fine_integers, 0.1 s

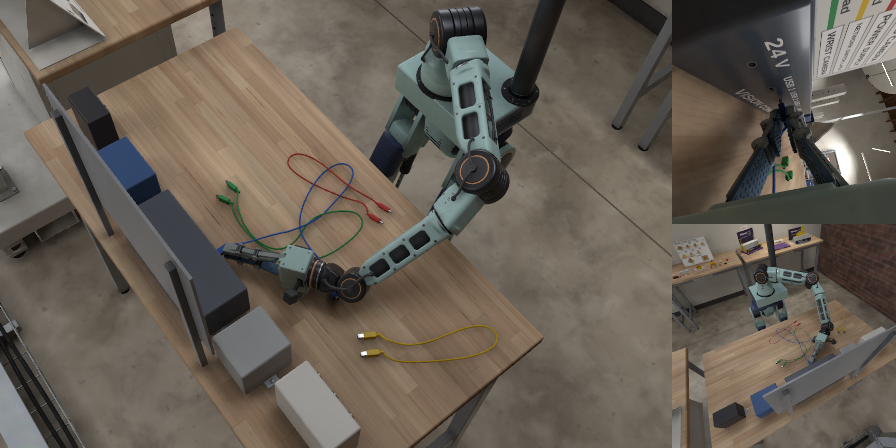R 674 33 52, 57 -82 -6, 3 -5 100, 9. Base. Camera 1011 785 1451, -34 -41 -85, -79 61 3
67357,3260,5223,15766,4872,4676,870,0,0,0

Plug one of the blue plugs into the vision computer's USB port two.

68267,3173,5223,15766,4906,4708,0,-5,13,-2
